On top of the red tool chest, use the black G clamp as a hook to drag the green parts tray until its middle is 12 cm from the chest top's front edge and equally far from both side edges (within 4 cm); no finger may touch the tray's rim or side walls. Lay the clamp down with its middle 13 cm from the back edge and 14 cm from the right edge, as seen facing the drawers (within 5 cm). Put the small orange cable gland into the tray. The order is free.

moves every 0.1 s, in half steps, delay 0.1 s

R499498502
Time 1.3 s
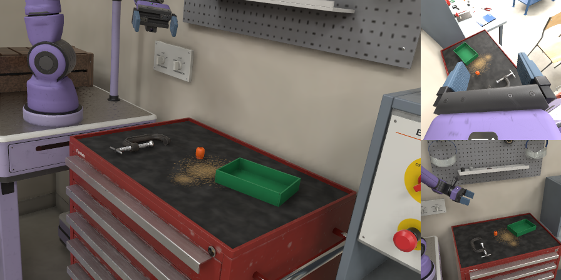C520 R464528544525535410404494471094e368448585

R498506495503496503500
R498520484506490507497
R502536472510482511500
R507550466513476515496
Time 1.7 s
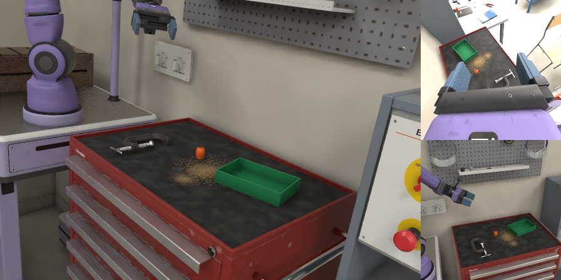C520 R464533540530540413407491464091e367448585

R514556465517472516500
R521562468519470517495
R526562472516472518500
R530562476516472518494
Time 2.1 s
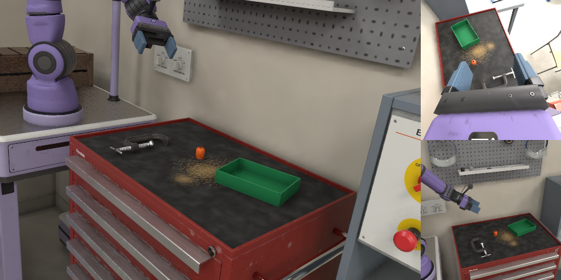C520 R468546533541555427419485444082e373448584

R535562481518472519500
R536564483519470517494
R538564484517470516500
R541564486516472518493
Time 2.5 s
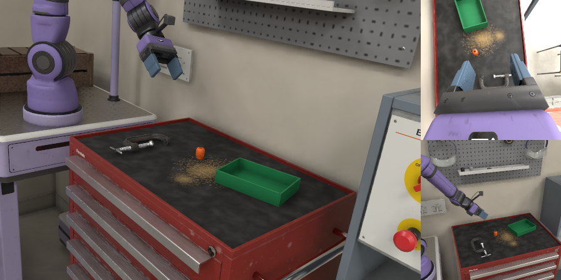C520 R477560529547569445435484426070e388449582

R544564489516472518500
R546564490517470516494
R545564492519470517500
R543566491518472519497
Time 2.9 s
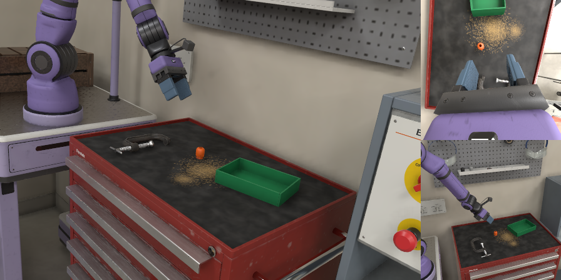C520 R487575526546581465455487412057e407452576

R543566493518472519500
R543564493516470518500
R540562494517472516500
R536558494515474515500
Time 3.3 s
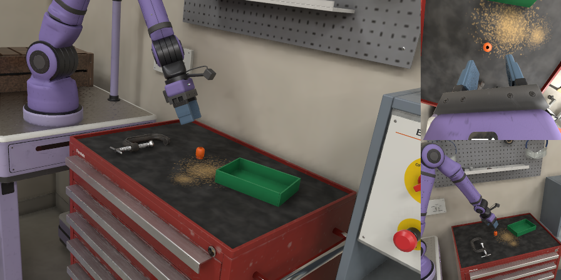C520 R496590524539591485476494403054e426460567

R528546495512480512500
R521532496509486509497
R512516499505492504497
R504506502
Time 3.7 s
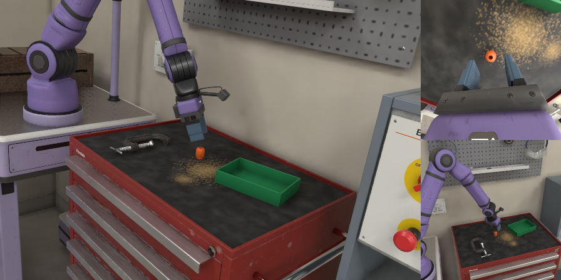C520 R501598523534594496488500401051e435466563

hold
R497498501500500500500
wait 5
R497496503
hold
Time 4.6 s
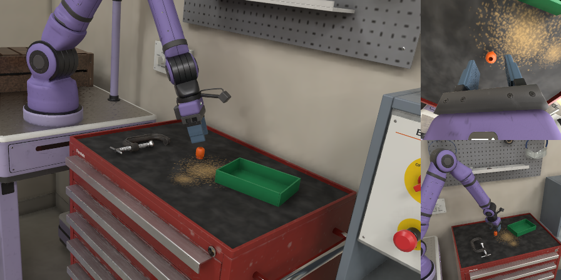C520 R501598523534594496488500401051e435466563

hold
R499500502
R502512501
R504528500
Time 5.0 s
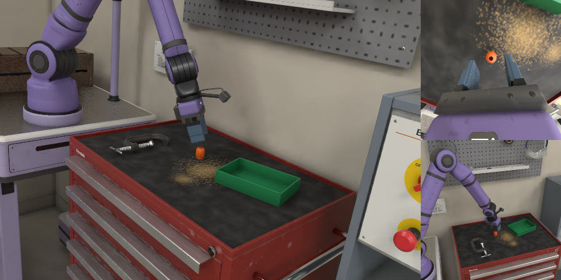C520 R501599523534594496488500401051e436467562

R506542501
R508546501
R506540501
R504526500
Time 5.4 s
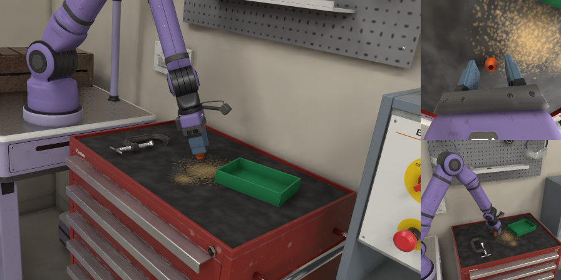C520 R503608523534594496488500401051e441472555

R502510501
hold
R497498501
R497498501500498500460
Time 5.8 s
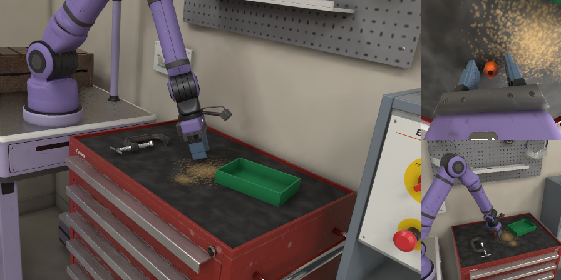C520 R503610523534594496488500401051e441473553

R499498502500498500460
R499498502500500500460
hold
hold
hold
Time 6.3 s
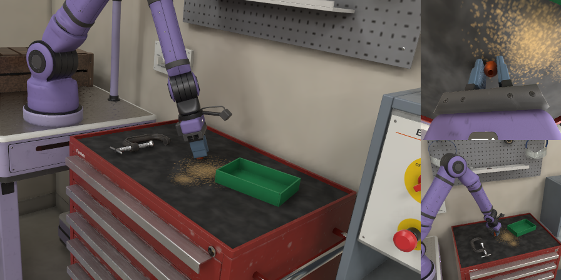C520 R503610523534594496489500401024e441473553

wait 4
R499476502
R500454500500498500500
R508442493500490500500
R519444482500482500500
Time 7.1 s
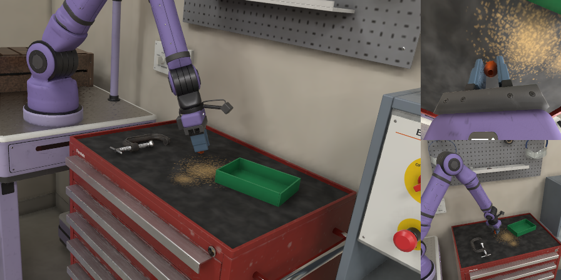C520 R504602522534594497492500400024e439470559

R534450469500474500500
R545458459500468500500
R554472448500464500500
R559482443498464499500
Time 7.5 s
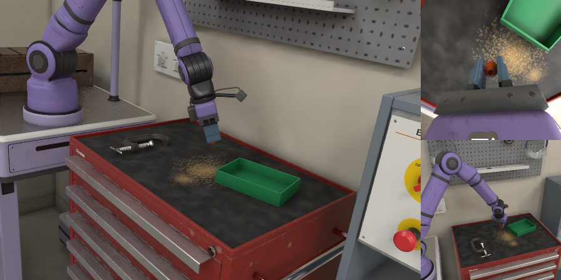C520 R514593513533594505515500401023e441472557

R562494440498464499500
R565498439500464500500
R565504437500464500500
R563506438501466498500
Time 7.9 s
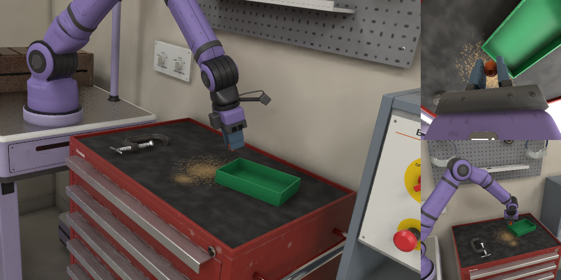C520 R528593500530594514541500409023e450482547

R559508441501468498500
R551508450499472497500e542564464
R538506464498478499500e536552479
R526504477500486500500
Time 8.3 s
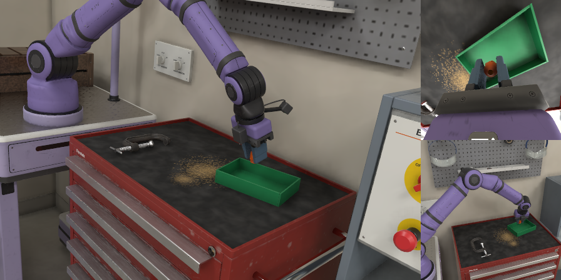C520 R539595489527594520560500420023e458495538

R512502488500492500500
hold
R497496501
R497496501
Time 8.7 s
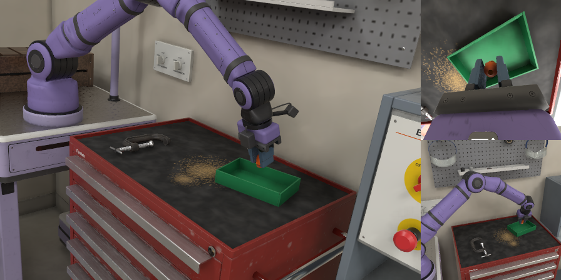C520 R541596487526594521562500422023e459498537

R497500501
R497514501
R498528499
R498542499
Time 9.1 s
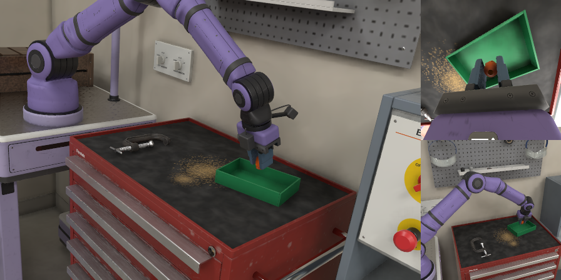C520 R541599487526594521562500422023e460499536

R496548500
R497542501
R499526502498500499515
R499512502
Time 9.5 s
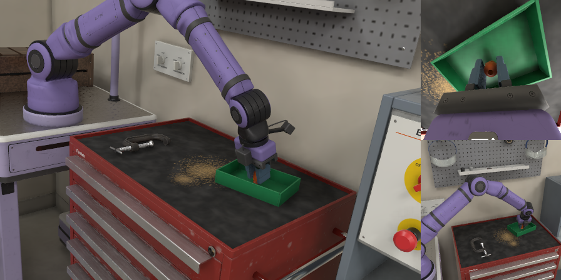C520 R540608486526594521562500422034e462504534

hold
hold
hold
hold
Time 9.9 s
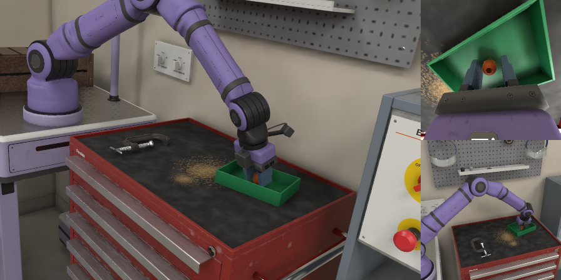C520 R540609486526594521562500422038e462504534

hold
R497474501
R494450504
R481440513501500498500
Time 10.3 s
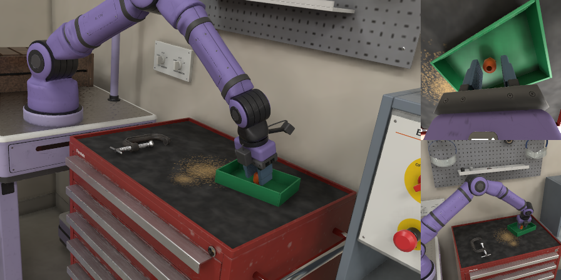C520 R540604487526594521562500422038e461501535

R463442523
R439454538
R420468552502498501503
R408482559
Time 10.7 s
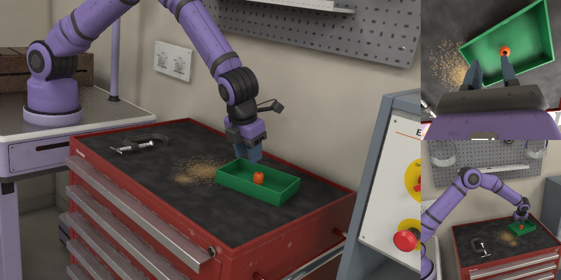C520 R528594494527594522563500422041e452487541

R405492560501498498500
R404498562501496498500
R405500560502496501504
R408502559502498501500
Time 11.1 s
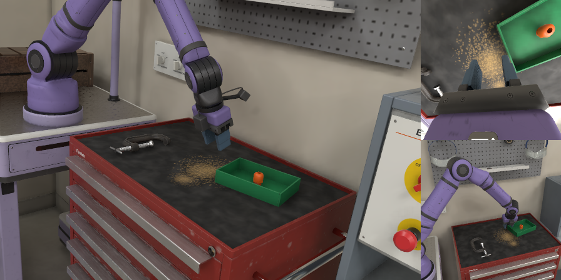C520 R508594507527593523564500423045e439474546

R408500559
R405500560500498500500
R407500561500496500504
R407500561
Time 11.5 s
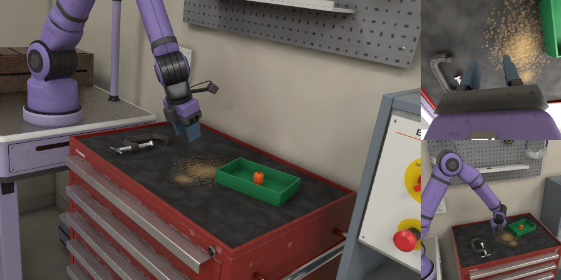C520 R488594520528593523565499424049e427465551

R408500559503498499500
R408504559
R408506558502498501500
R414510556
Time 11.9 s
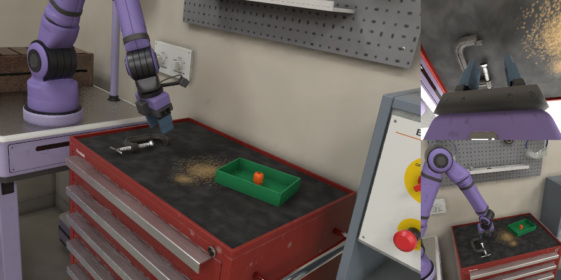C520 R468595533528593525566500425049e415459555

R422512551500498500503
R441512539
R462510527502498501500
R481506513
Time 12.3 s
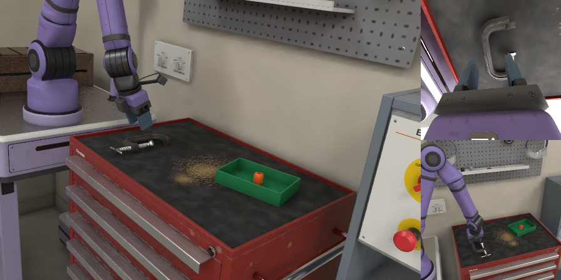C520 R455598541528593525567500426052e409456557

R493500506
hold
R499498502
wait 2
R502514505
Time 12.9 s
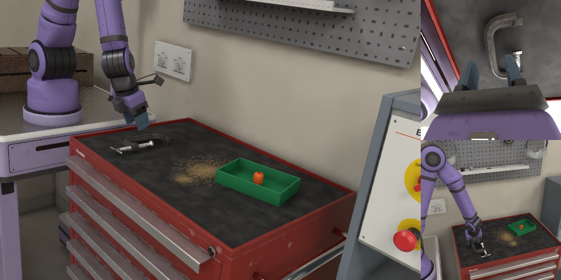C520 R455598542528593526567501426052e409457556

R505530509498500499500
R507542510
R508546510
R507538508
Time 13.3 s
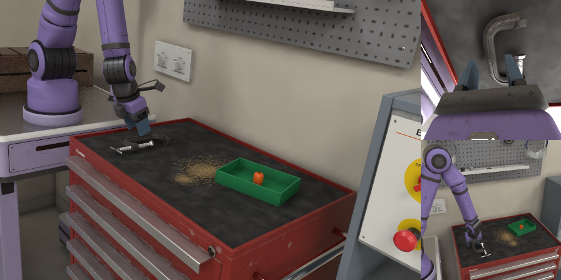C520 R456606543528593525567500426052e416461548

R504526506
R498512504
hold
hold
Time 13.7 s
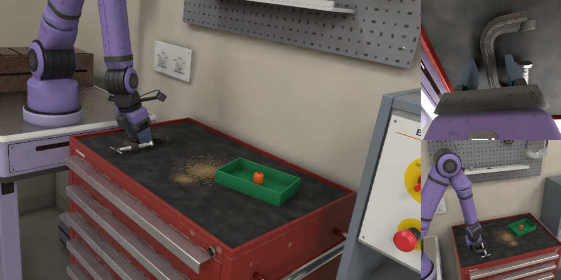C520 R457611544528593525567500426052e418464544

R499498502500500500460
R499498502500500500460
R499498502500500500462
hold
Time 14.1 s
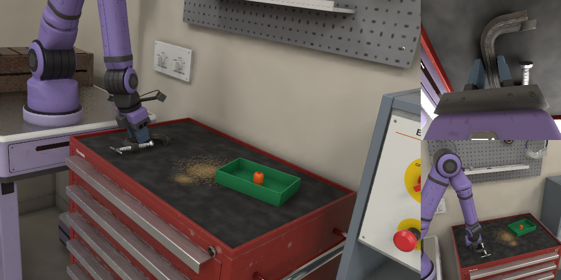C520 R457611544528593525567500426022e418464544

hold
hold
R502474501500502500500
R504448500504506500500
R508428497510514502500
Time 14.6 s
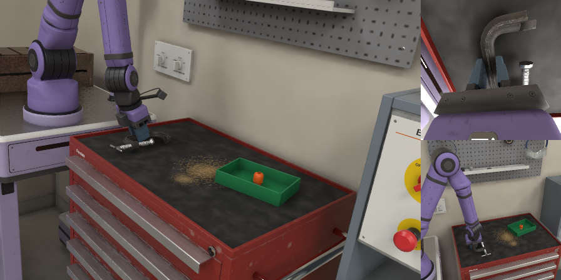C520 R457606544528592526566502425022e416461549

R512420492515524505500
R518422488518528508500
R524426485520530509500
R531438481521532507500
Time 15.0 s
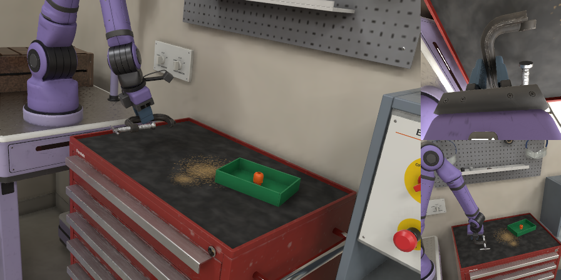C520 R461590541529590533549516414022e408455560

R537450477521532507500
R544460471521532507500
R550470468521530507500
R558482463521530507500
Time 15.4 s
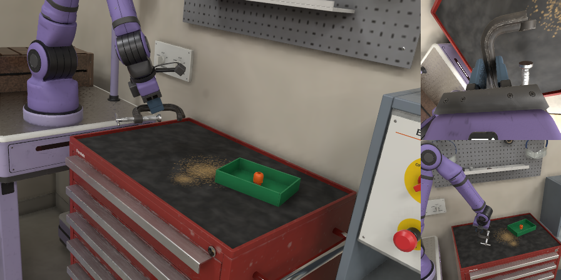C520 R471581535532586541526533409022e410456559

R563490458521532507500
R565494457521532507500
R566496455519530506500
R566496455519530506500
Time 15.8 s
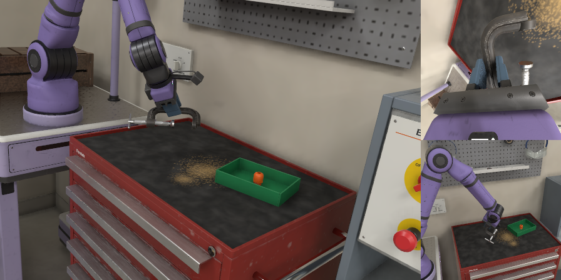C520 R485581525537581546503548413022e419461552

R567496453521532507500
R566496455521532507500
R569498454521532507500
R569500454520532509500
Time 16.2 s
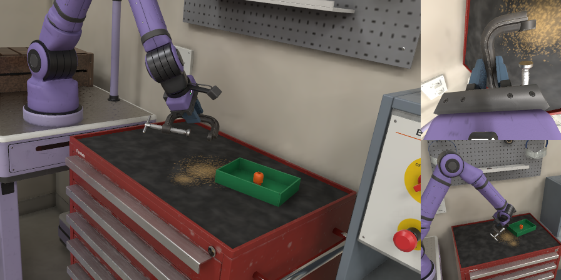C520 R500581515544575549480562424022e429469544

R566502455520530509500
R560504459519528506500
R554506463517526506500
R542504471514522504500
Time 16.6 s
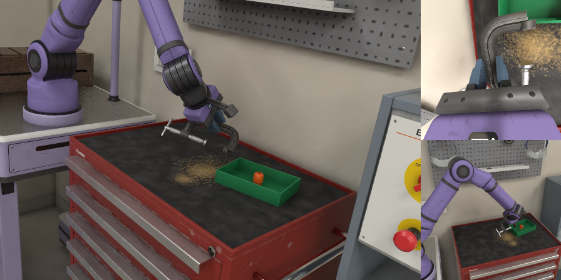C520 R514583506550571550462570440022e437477538

R527502479509514504500
R510498492504506502500
R503496499
hold
